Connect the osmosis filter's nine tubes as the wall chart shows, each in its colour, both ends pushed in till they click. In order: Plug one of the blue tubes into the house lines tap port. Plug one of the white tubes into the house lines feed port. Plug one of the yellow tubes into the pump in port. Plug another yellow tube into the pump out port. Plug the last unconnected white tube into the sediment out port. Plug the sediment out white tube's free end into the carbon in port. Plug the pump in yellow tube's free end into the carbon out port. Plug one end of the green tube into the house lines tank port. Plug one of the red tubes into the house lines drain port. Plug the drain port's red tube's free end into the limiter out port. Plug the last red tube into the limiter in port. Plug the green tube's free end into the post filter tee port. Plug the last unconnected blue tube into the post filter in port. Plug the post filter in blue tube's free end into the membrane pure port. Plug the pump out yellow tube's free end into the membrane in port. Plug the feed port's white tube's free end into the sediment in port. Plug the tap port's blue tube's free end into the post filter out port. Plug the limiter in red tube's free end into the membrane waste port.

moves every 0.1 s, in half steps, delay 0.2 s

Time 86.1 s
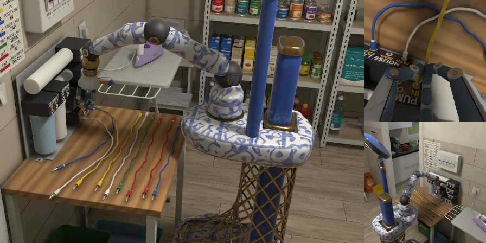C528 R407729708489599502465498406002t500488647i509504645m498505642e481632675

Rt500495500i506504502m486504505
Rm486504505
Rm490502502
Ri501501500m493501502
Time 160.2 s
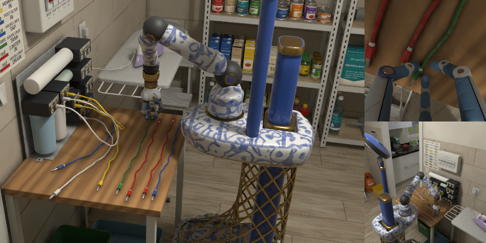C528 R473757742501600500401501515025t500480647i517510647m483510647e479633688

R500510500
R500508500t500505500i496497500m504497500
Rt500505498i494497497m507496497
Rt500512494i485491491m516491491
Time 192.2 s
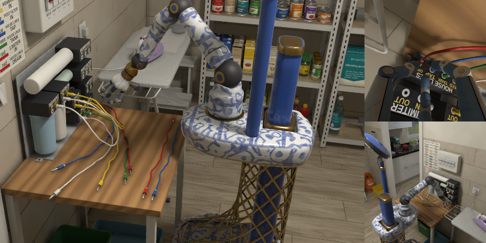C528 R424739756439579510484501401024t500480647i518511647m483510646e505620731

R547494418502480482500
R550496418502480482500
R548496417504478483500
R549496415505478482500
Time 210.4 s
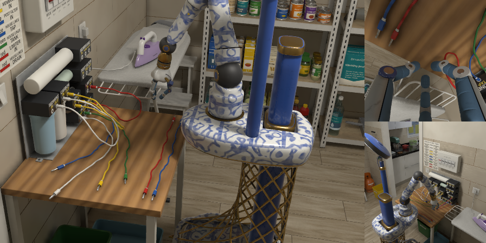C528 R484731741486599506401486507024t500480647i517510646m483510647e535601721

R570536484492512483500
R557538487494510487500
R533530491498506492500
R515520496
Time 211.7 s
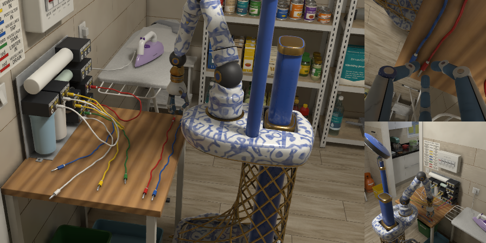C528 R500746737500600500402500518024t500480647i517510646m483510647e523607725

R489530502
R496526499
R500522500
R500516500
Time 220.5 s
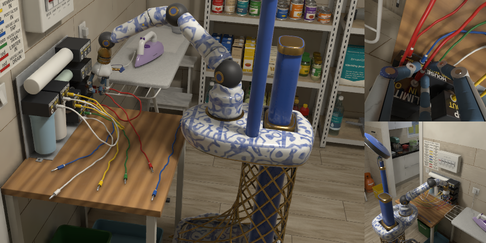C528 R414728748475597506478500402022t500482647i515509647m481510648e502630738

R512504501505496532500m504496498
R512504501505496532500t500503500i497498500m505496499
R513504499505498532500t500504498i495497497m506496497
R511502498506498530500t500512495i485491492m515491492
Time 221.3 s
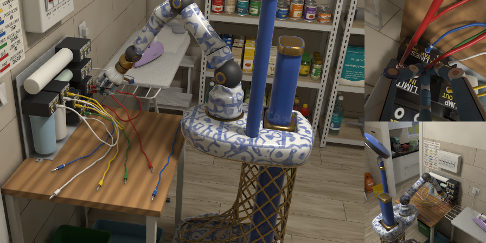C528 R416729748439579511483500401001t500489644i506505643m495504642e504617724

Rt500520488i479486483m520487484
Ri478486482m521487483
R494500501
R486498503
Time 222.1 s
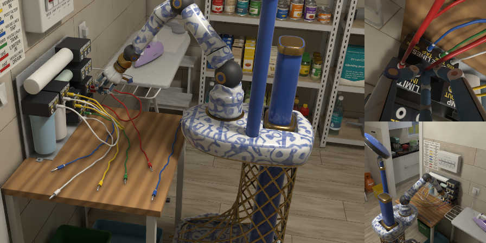C528 R413729748440579511483501402000t500489644i505505643m495504642e504618726

R472498506t500520488
R472500506
hold
R487500501i475489481
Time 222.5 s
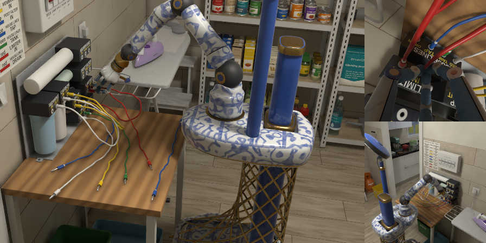C528 R410728749440579511483500402000t500492643i508501643m498503641e504620729

hold
hold
R488500504
R486500503
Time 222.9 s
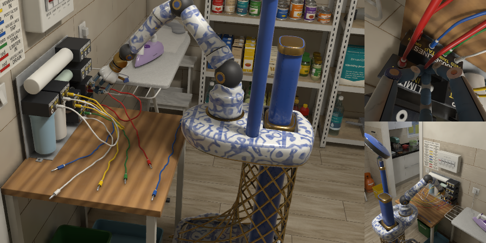C528 R410728749440579511483500402000t500492643i508502643m498503641e504621729

R483500503
R481500504
R483500503
R489500502
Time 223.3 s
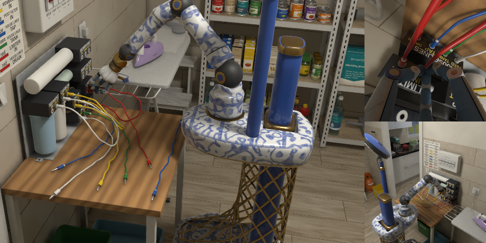C528 R409728749440579511482501402000t500492643i508502643m498503641e504621730

R494500501
R503500499i475489482m518488485
R504498501t500511493i482493489m511492491
Rt500499500i497501499m497500501
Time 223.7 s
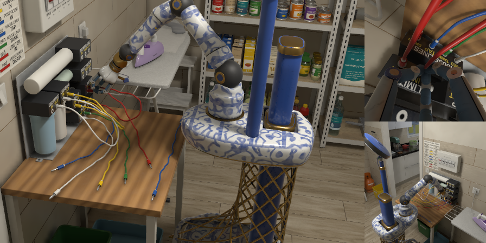C528 R410728749440579511483500402000t500492643i508502643m498503641e504620728

Rt500489503i508508503m486506505
R500496500t500488503i510509504m484508506
R510488499t500488503i509507503m488507504
R524478497t500496501i508504502
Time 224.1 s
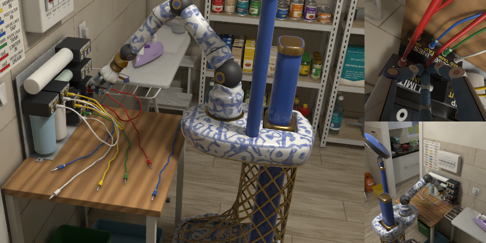C528 R410728749439579511483501402015t500483646i513508645m488507645e504620728

R539462492i502501500
R549454484i499499500
R552462469499496494500
R551478452499494490500t500501500
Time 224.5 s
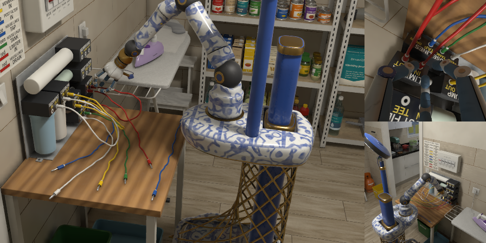C528 R419719746439579511483501401026t500479647i518511647m482510646e512612726

R550492435501492488500
R547502418502490487500
R546506416500490486500
R548506414501490484500
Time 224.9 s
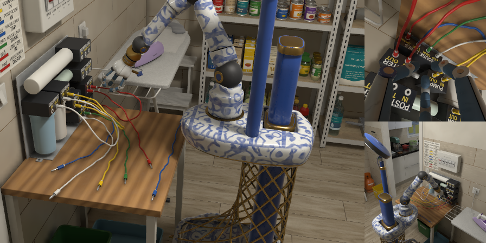C528 R429717733445583509489503401024t500480647i517510647m482510646e519605719

R548506414501488484500
R544508412500488486500
R543510413499488483500
R541510410499488483500
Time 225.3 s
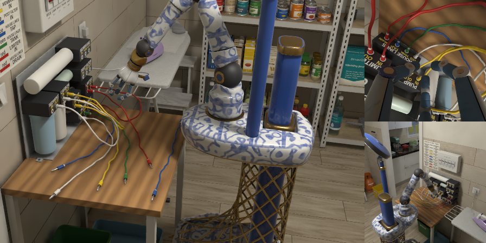C528 R439718714453588505497504400024t500480647i517510647m482510646e522600710

R540512407501488484500
R539514406501488484500
R536516406499488483500
R533518407501488481500
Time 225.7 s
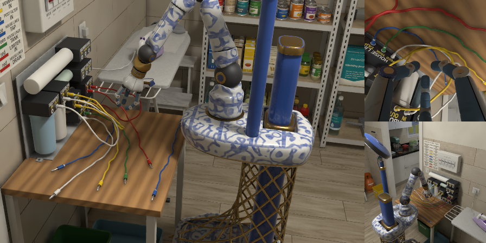C528 R449720694464593503507505400024t500480647i517510647m482510646e522599703

R526522407502486482500e465514491
R523524405501486484500
R520526408499488483500
R518528408499488483500
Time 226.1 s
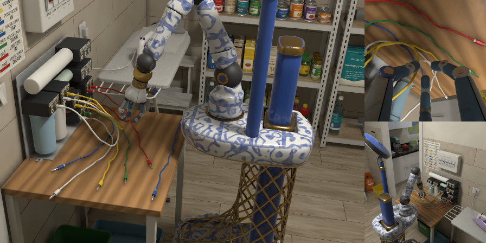C528 R456725673476597501517505402024t500480647i517510647m482510646e515601700

R513532405501488484500
R511532404501488484500
R508534405501486484500
R505534410500488486500
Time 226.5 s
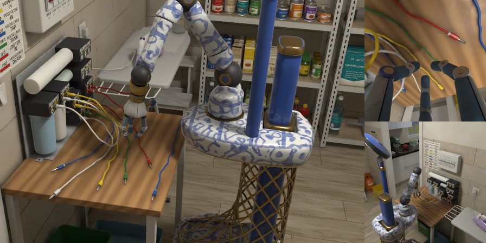C528 R459732652488599500526503404024t500480647i517510647m482510646e501609694

R503534420499490487500
R503534435499492490500
R502530461499494494500
R499522483
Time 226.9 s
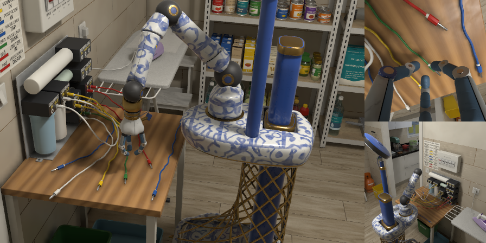C528 R461740634499600501534501406024t500480647i517510647m482510646e489620685

R501510496500500500500
R500502500500500500500
hold
hold
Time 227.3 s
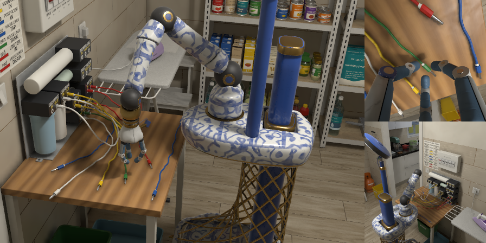C528 R461743631500600501535501406024t500480647i517510647m482510646e487623683

hold
hold
R494510498500492500500
R485522497500484500500
R477532494500476500500
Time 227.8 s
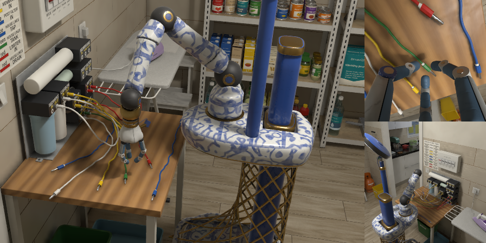C528 R461743631500600500536500407024t500480647i517510647m482510646e486624683

R473538494498470499500
R479536496498476499500
R487532498499484502500
R494528498
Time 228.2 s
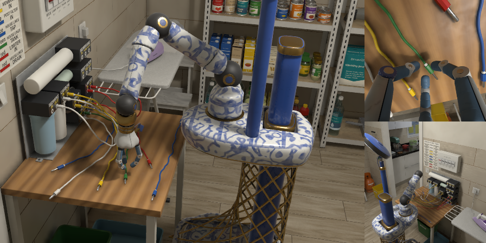C528 R455751630501600500553499415024t500480647i517510647m482510646e480632683

R498522499
R500518500
R500512500t500503500i497498500m502499500
R500510500t500505500i495497500m504498500
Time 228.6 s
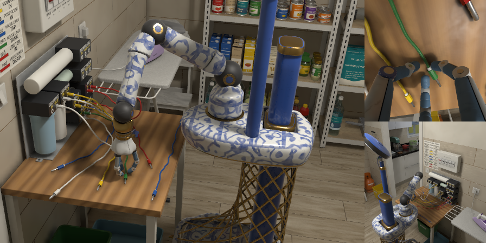C528 R454757630500600500557500418024t500480647i517510647m482510646e478635682

R500512500
Rt500501500i499499500m502499500
Rt500508496i490494495m509494495
Rt500515492i480489488m518489489
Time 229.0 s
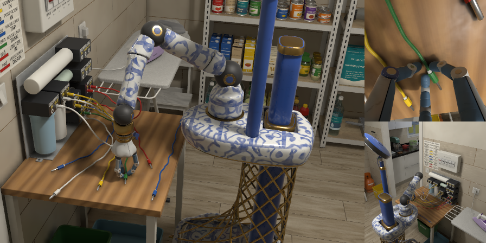C528 R454758630500600500557500418017t500484647i514508647m485509647e478636681

Rt500520489i475485483m524486484
Rt500516491i478486485m520491487
hold
Rt500514492
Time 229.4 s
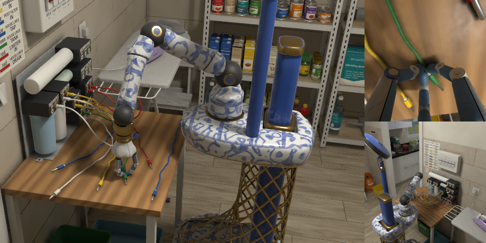C528 R454759630500600500557500418003t500491644i509507644m492500642e478636681

R500496500
R500482500
R500464500
R500450500i479486485
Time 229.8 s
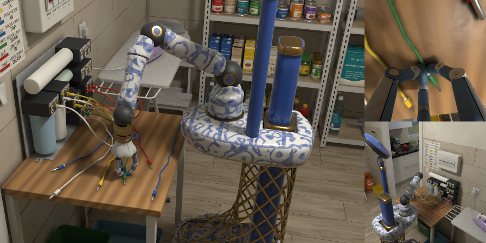C528 R454758630500600500557500418002t500491644i509507644m492499641e478635681

R500450500e513476521
R499458502
R501474503501500498500
R501490498
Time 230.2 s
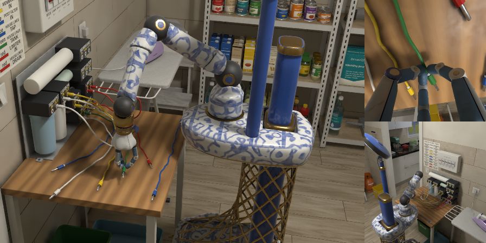C528 R454748630500600500557500418002t500491644i509507644m492499641e481630685

hold
R500500500
hold
hold
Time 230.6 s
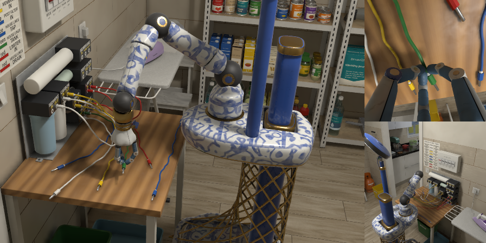C528 R454746630500600500557500418002t500491644i509507644m492499641e482629685

R501492510500504500500
R502484523500510500500
R503470538500518500500
R505458554500524500500
R505448568499530502500
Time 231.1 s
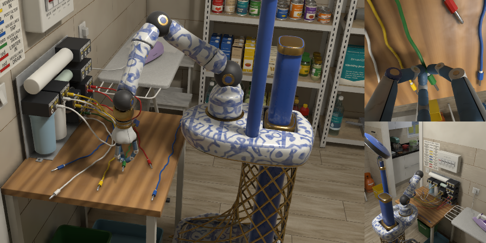C528 R454743633500600500552500415002t500491644i509507644m492499641e485625689

R502444576500534500500
R500442579500536500500
R497442580500536500500
R496446582500536500500
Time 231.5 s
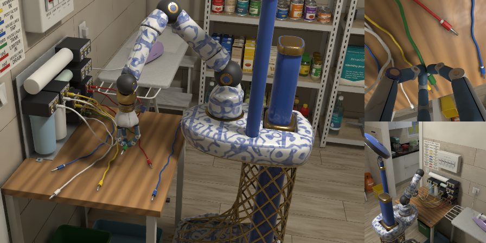C528 R455731649499600499531500405002t500492644i509507644m492499641e496613699

R495448583501536498500
R492450584499536497500
R488454583500536500500
R486458582500536500500m517496490e537488534
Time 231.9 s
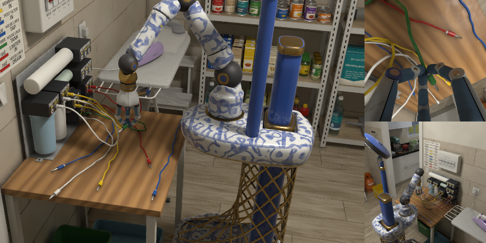C528 R454719667498600499503499400002t500492644i509507644m493499641e509605706

R485462584500536500500e530496542
R483468587500536500500e524502540
R481470583500536500500e519506537
R479476582500536500500t500515491e513506528
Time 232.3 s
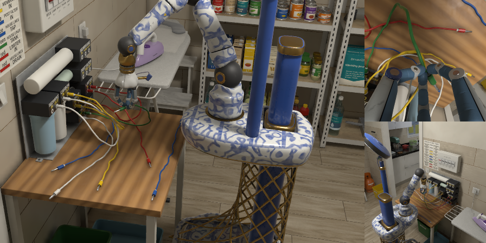C528 R451710686498600499475498403002t500491644i509507644m493499641e517604714

R476480583502536501500e508504520
R476482580502534501500t500512493i481488488m514497492
R474486579500534500500t500514492i480487486m516496491
R471490579500534500500t500512493i481488487m515497492
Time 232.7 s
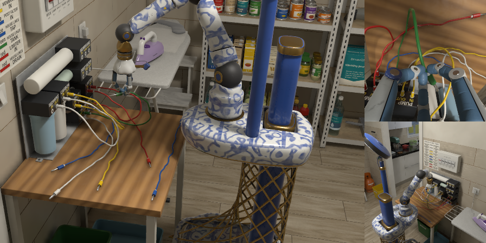C528 R446705705497600499450498413002t500492644i509507644m493499641e519605719

R470492578502534501500t500514492i479487486m516496491
R468494577502534501500t500509495i485490491m510499495
R464498579501534503500t500511494i483489490m512498494
R462502578501532503500t500509495i485491491m510500495
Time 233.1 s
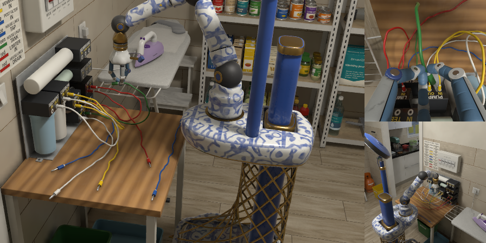C528 R439702723497600499429497430002t500491644i509506645m493499642e516609724

R462502576502532501500t500511494i483489489m513498494
R459506566502528501500t500514493i480488487m515497492
R457510553502522501500t500515491i478487485m517496490
R461512537502516501500t500517490i477486483m518495488
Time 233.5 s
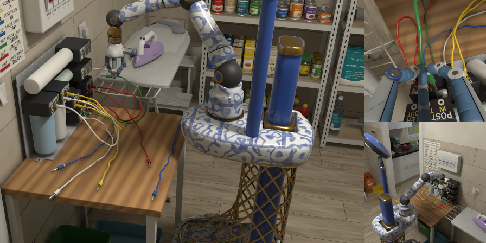C528 R431703740497600500413497450002t500491645i509506645m493499642e509617730

R465512520m519494488
R475510509502502501500
R485506504t500514492i479487486m516496491
R493502500t500509495i486491492m509500496
